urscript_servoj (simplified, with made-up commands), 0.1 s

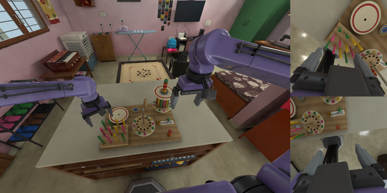R joints 152 57 62 119 -10 -120 98, 368 -210 364, 0 0 -100, 0 -100 0, 94. L joints 148 34 37 115 -27 -78 99, 440 174 227, -1 1 -100, 46 -89 -2, 94. Torso joints 782. Base. Camera 131 -11 661, 71 -10 -70, -14 -99 0
right: servoj([2.6452, 0.9884, 1.0766, 2.0804, -0.1667, -2.1023, 1.7105])
right: rq_move(0)
left: servoj([2.5887, 0.5879, 0.6438, 2.0017, -0.4782, -1.3656, 1.7218])
left: rq_move(0)
set_torso([0.782])
set_base([0.000, 0.000, 0.0000])

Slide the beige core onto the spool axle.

right: servoj([2.6465, 0.9873, 1.0763, 2.0773, -0.1641, -2.1054, 1.7104])
left: servoj([2.5817, 0.6130, 0.6656, 2.0328, -0.5107, -1.3587, 1.7753])
set_torso([0.781])
set_base([0.000, 0.000, -0.0006])
